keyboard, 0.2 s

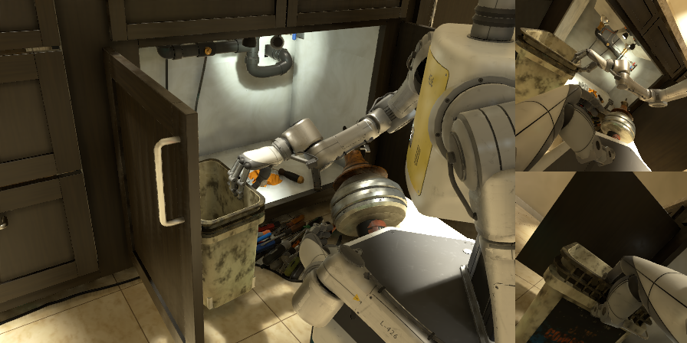R -25 594 997, -44 88 -16, -77 -46 -44, 10, tips 15 28 134, 25 53 134, 6 55 135, -10 58 132. L 208 587 794, 73 24 64, 65 2 -76, 71, tips 11 -7 134, 25 -94 135, 6 -95 135, -11 -95 131. Base. Camera 820, 2 47 88, 100 -4 0

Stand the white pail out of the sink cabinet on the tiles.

R> f33 s2 x10 index 0 1 1
